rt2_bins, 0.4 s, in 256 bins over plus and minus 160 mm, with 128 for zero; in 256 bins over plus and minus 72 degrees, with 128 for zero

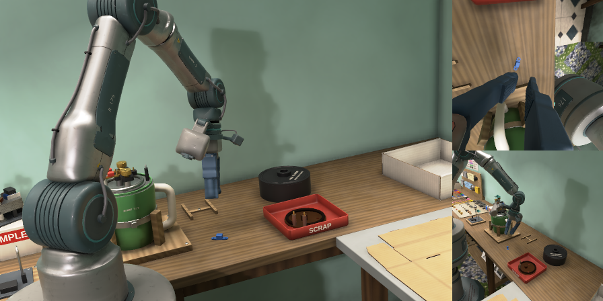R 469 -161 126, -28 0 -96, -96 -4 28, 20. Camera -866 -457 681, 93 17 -31, 15 -98 -10

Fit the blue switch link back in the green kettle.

0 128 123 76 128 128 122 199
